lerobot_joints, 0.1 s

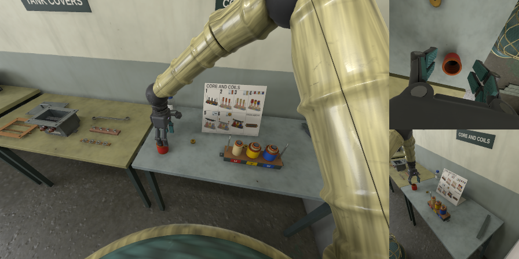R joints 131 -11 47 97 -40 -48 -19, 616 244 108, -1 -1 -100, -100 1 1, 79. Torso joints 475. Base. Camera 132 16 641, 72 13 -68, 18 -98 0
{"j1.pos": 130.7, "j2.pos": -11.2, "j3.pos": 46.9, "j4.pos": 96.7, "j5.pos": -39.5, "j6.pos": -47.9, "j7.pos": -19.2, "grip.pos": 71, "t1.pos": 475.2, "forward.pos": 0.0, "left.pos": 0.0, "turn_left.pos": 0.0}

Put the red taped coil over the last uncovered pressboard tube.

{"j1.pos": 129.8, "j2.pos": -13.5, "j3.pos": 47.2, "j4.pos": 94.4, "j5.pos": -39.0, "j6.pos": -47.7, "j7.pos": -18.7, "grip.pos": 71, "t1.pos": 475.3, "forward.pos": -0.1, "left.pos": 0.0, "turn_left.pos": 0.0}
